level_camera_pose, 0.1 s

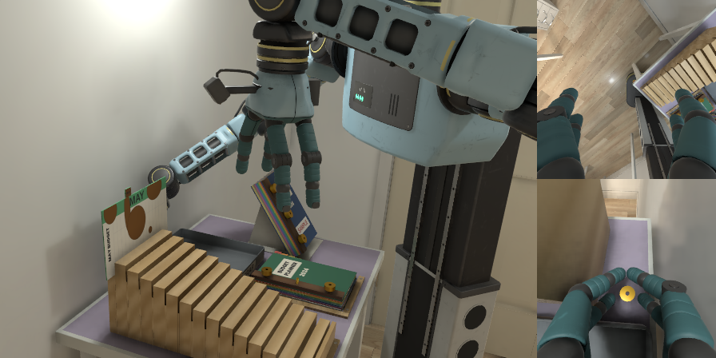R -272 607 1062, -21 70 -69, -96 0 29, 0, tips 18 -8 131, 19 8 131, -19 22 131, -19 -22 131. L 21 220 620, 0 100 0, -40 0 92, 112, tips 19 66 131, 19 -66 131, -19 -66 131, -19 66 131. Base. Camera 663, 2 33 94, 100 -6 0
R432652515479570431404500529000t500500500i500500500m500500500r500500500 L505555405500600500460500592112t500500500i500500500m500500500r500500500 B500500500

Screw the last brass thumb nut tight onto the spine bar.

Rr500501499
